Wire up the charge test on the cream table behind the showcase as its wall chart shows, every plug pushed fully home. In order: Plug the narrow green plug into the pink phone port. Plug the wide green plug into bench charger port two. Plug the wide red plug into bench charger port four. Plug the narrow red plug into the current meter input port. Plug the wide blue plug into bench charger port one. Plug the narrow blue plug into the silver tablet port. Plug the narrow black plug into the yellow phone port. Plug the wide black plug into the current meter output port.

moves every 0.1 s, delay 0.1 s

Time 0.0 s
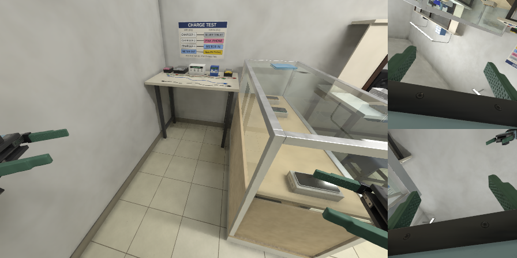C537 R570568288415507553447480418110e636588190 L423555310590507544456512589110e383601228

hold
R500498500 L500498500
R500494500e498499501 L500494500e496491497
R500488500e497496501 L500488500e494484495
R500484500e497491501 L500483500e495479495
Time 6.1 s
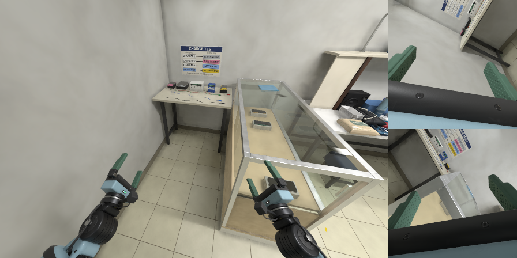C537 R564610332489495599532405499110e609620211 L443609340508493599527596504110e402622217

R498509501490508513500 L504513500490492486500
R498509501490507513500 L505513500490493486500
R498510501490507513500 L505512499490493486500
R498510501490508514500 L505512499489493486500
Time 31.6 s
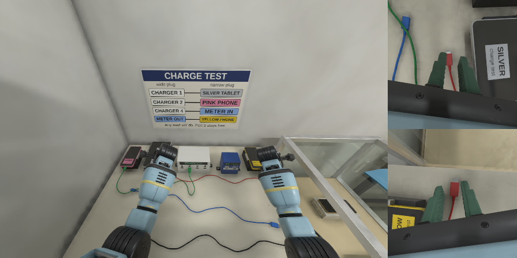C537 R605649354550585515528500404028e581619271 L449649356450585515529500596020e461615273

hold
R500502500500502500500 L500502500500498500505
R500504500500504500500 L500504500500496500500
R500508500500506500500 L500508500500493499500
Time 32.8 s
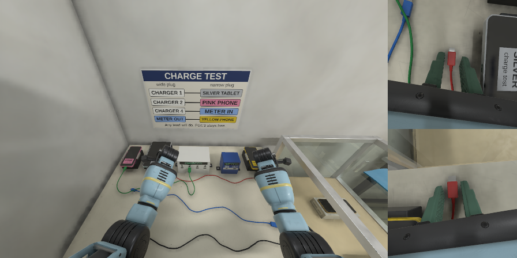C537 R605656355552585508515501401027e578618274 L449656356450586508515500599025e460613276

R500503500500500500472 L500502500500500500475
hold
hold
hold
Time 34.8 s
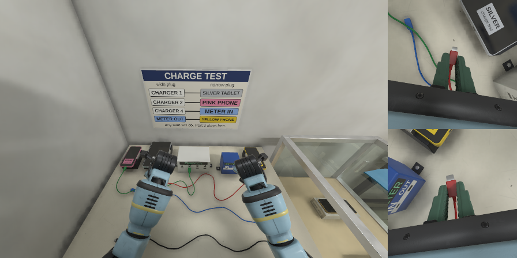C537 R565640345533585541577501436015e574626258 L459638346464586536569499572011e455624260

R463500504500481500500 L511499502500517500500
R462500506500481501500 L510500504500517500500
R463500508500481501500 L510501506500516499500
R463501509500481500500e497496509 L511501506500516499500
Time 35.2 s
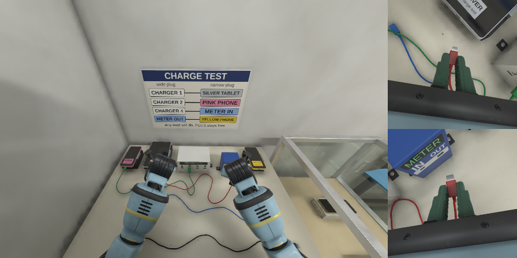C537 R549639346519585549592501462015e572626258 L464638346474586545585499552011e451625259

R464501508500481500500e498495510 L511501506500516500500
R465501508500482501500 L510501506500515500500
R470501506500485501500 L508501505500513500500
R479500504500489500500 L506501504500509499500
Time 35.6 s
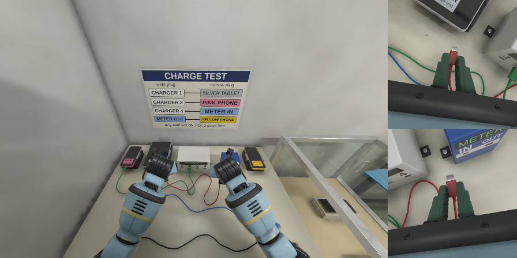C537 R532640349505585553599501489015e570625262 L468639349485586550595499531011e447625259

R489499502500494500500 L503500502500505499500
R496500501 L501500501500502500500
R499501500500499500500
hold
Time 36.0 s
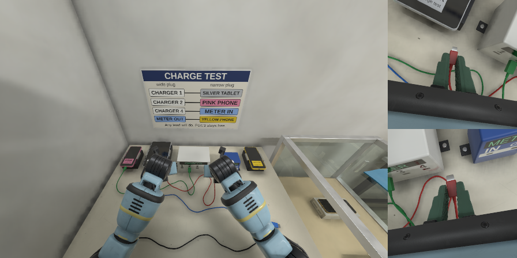C537 R526640351499585553600501500015e569624264 L470639350490586551598498522011e446625260

hold
hold
R494501502
R487503504
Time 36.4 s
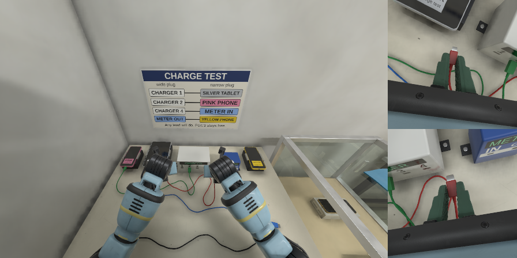C537 R526640351499585553600501500015e569624264 L470639350490586551598498522011e446625260

R482505505
R481507506
R484508506
R489508506501501501500
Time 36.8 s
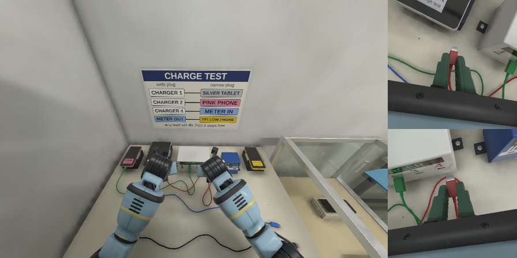C537 R518642353499585553600501500015e564623266 L470639350490586551598498522011e446625260

R494505505
R498503505500500500500
R500501506
R500500506
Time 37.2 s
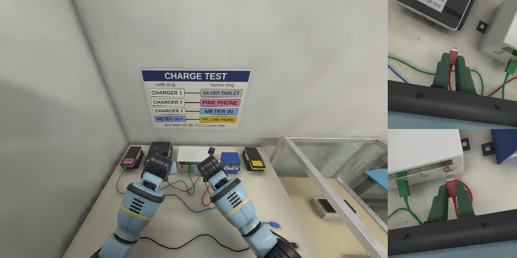C537 R516644355499585553600501500015e561622267 L470639350490586551598498522011e446625260

R500500505
R500500506
R500500508
R500500510
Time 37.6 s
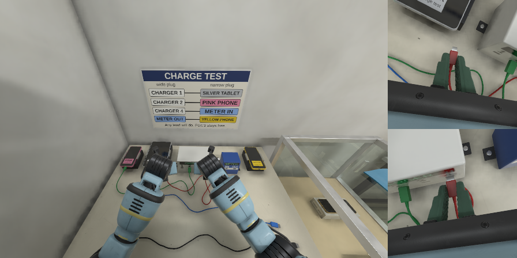C537 R516644358499585553600501500015e561621269 L470639350490586551598498522011e446625260

R501500511
R501500511
R501500508 L500500501
R501500507
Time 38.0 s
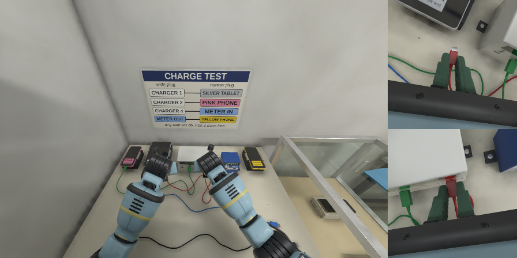C537 R516644360499586552600501500015e560619272 L470639350490586551598498522011e446625260

R501500503
R501500498
R500500497
hold
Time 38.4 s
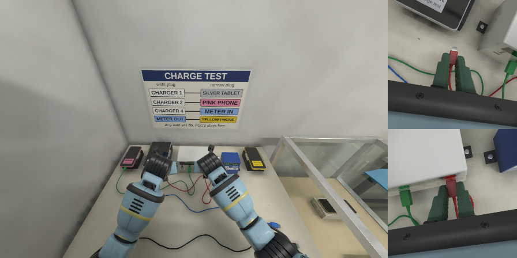C537 R516644359499585553600501500015e560620270 L470639350490586551598498522011e446625259

hold
R500500498500500500514
hold
hold
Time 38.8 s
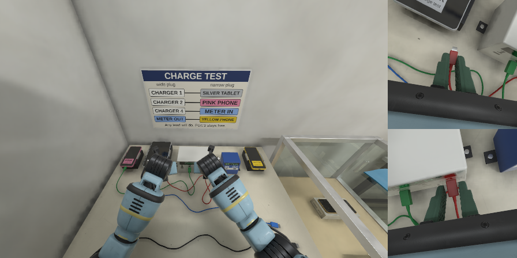C537 R516645358499584554600501500028e561620269 L470639350490586551598498522011e446625260

hold
R500498499 L502500500
R501494496 L507500500
R504490490 L514500500
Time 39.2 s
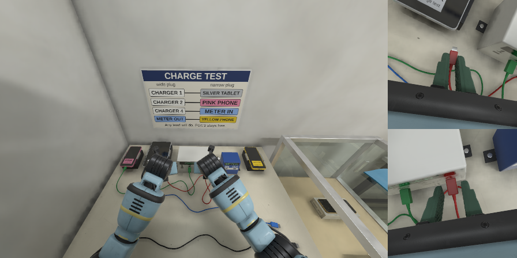C537 R516644358499584554600501500029e561621269 L471639350490586551598498522011e446625260

R510487484 L522500499
R520488478501500500500 L527500499
R530490474 L530500499
R535493471501499500500e532511477 L530500499
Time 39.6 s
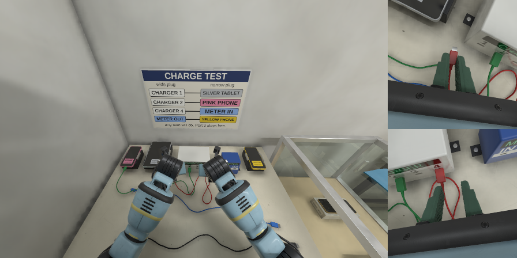C537 R522639350499584554600501500029e565623265 L481639350490586551598498522011e451624261

R537493470502499500500e536509474 L531499499
R538494470502499500500 L531499500e513493508
R538494470502499500500 L531499500e507492512
R538495471 L529501499e506492512
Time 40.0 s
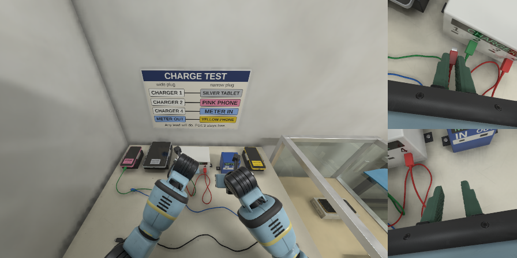C537 R539635337498582557600502501029e579627254 L494638350490586551598498522011e459622263

R536494472501500499500 L528500499e507492512
R529495477502500499500 L524499499e505492511
R520497484 L516501499e503494508
R511498492 L509500500e501496505
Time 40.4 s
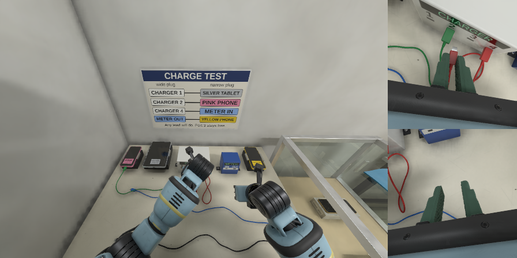C537 R553633326498581559600501502029e593628241 L505638350490586551598498522011e461618268

R505500497500500500500
hold
hold
hold
Le497499503
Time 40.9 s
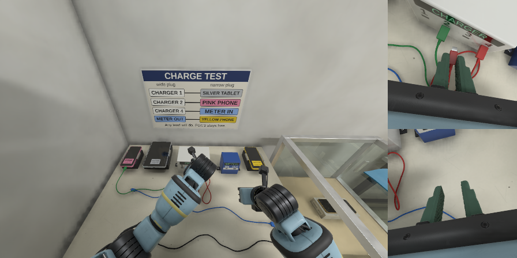C537 R556633325498581559600501502029e596627238 L507639350490586550598498522011e461617270

Le491497509
Le487495513
hold
hold
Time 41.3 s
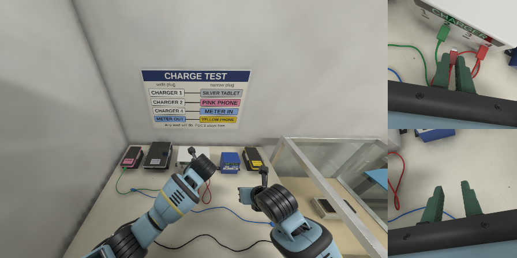C537 R555633325498581559600501502029e596627238 L507639349490586551598498522011e458616273

hold
B500500499
B499500491
B498500475
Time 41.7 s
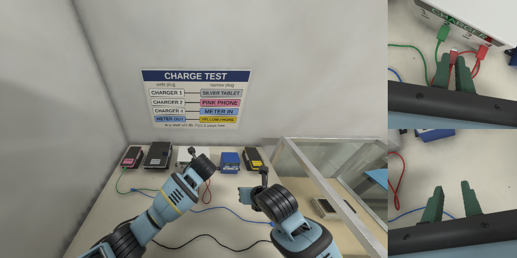C537 R555633325498581559600501502029e596627238 L507639349490586550598498522011e457616273

L500499500 B498500457
B498500445
B497500442
B497500448
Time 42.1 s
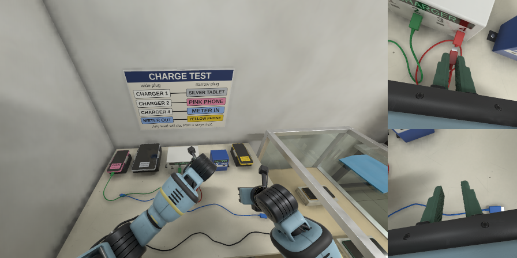C537 R555633325498581559600501502029e596627238 L507639350490586550598498522011e457616273

B498500460
B499500477
hold
hold
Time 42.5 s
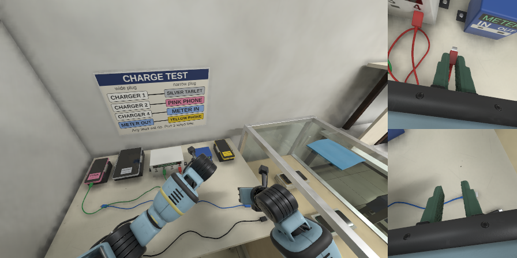C537 R555633325498581559600501502029e596627238 L507638350490586551598498522011e457616273

hold
hold
hold
L504501503
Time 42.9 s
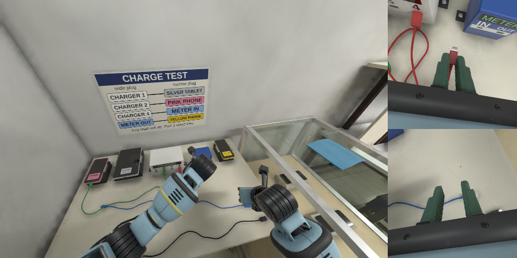C537 R555633325498581559600501502029e596627238 L507638350490586550598498522011e457616273

L507502507
L510503510
L512505512
L514507513
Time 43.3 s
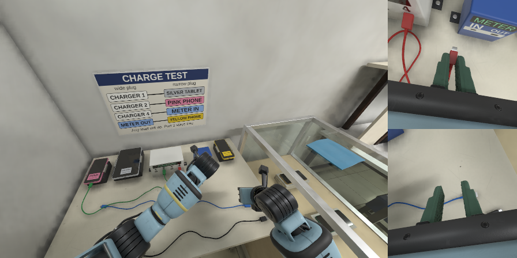C537 R555633325498581559600501502029e596627238 L510640353490586550598498522011e460614275

L512508514501499500500
L509508513e506489511
L506507512500500500500e500488513
L502505511e500490510
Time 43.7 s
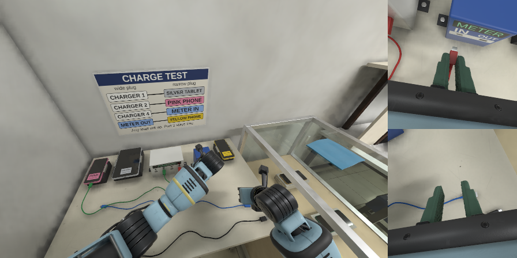C537 R555633325498581559600501502029e596627238 L515643359489585551597499523011e465610279

L500503511e501493507
L499502508
L499501506
L499499506
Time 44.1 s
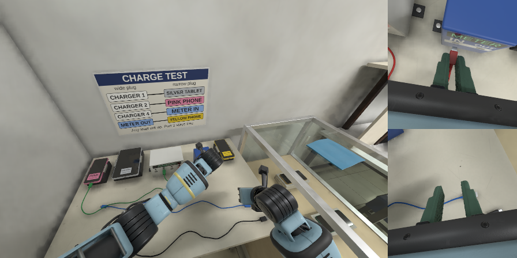C537 R555633325498581559600501502029e596627238 L515645363490586550597498522011e465606282

L499499506
L498500507
L498500508
L497500510
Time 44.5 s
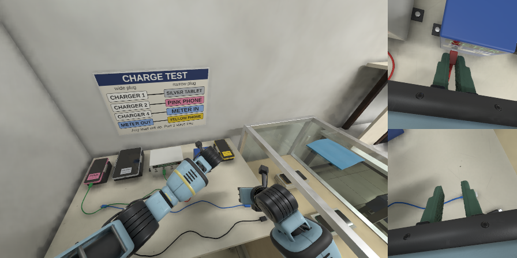C537 R555633325498581559600501502029e596627238 L515645365490586550597499522011e466605284

L497500511
hold
L499500506
L500500502
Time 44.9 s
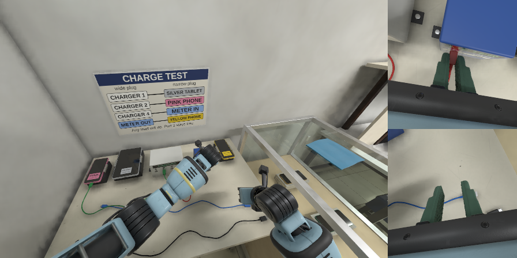C537 R555633325498581559600501502029e596627238 L514645366490587549597499523011e466603285

L501500497
L501500496
hold
hold
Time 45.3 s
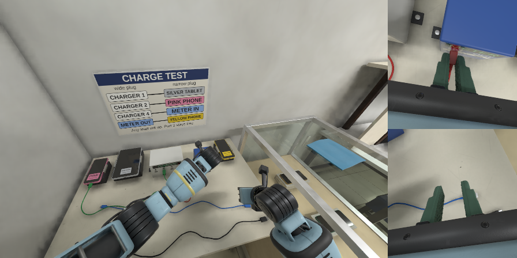C537 R556633325498581559600501502029e596627237 L514645365490585551597498522011e465605283

hold
L501499497499500500517
hold
hold
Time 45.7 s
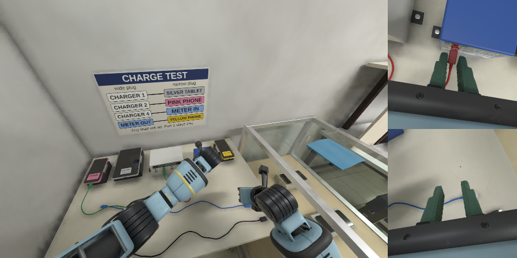C537 R555633325498581559600501502029e596627238 L515644365490586551597499522024e465605283

L500501499
hold
L500497497
L498491493
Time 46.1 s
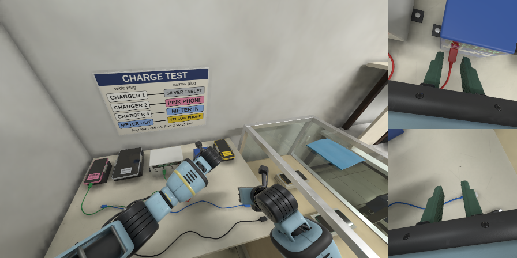C537 R555633325498581559600501502029e596627238 L515644365490586550597499522028e466605283

L490488487501499500500
L480487481
L468489478501498501500
L458492476501497501500
